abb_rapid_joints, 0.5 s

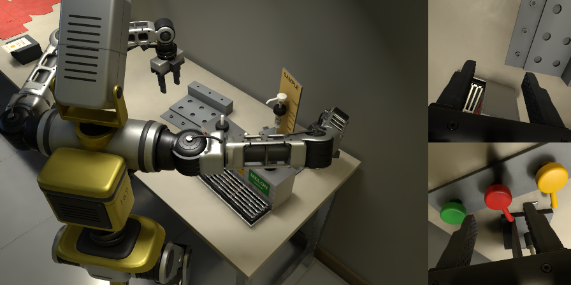R joints 98 80 -124 69 -56 55 -67, 429 -542 68, 28 26 -93, -67 74 0, 54. L joints 103 3 -96 71 105 -90 -52, 467 -41 239, 0 0 -100, 87 -50 0, 54. Torso joints 403. Base. Camera -559 -400 1062, 68 14 -72, 19 -98 0
T_ROB_R: MoveAbsJ [97.6,80.0,-123.9,69.1,-56.1,55.4,-67.0], vmax, fine, tool0;
T_ROB_R: g_MoveTo 53.6;
T_ROB_L: MoveAbsJ [103.4,3.0,-95.7,71.4,104.5,-89.7,-52.3], vmax, fine, tool0;
T_ROB_L: g_MoveTo 54.3;
Set_torso [403.3];
Set_base [0.0,0.0,0.0];

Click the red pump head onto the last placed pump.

T_ROB_R: MoveAbsJ [91.6,77.9,-124.1,67.2,-51.2,50.1,-70.4], vmax, fine, tool0;
T_ROB_L: MoveAbsJ [103.4,3.0,-95.7,71.4,104.5,-89.7,-52.2], vmax, fine, tool0;
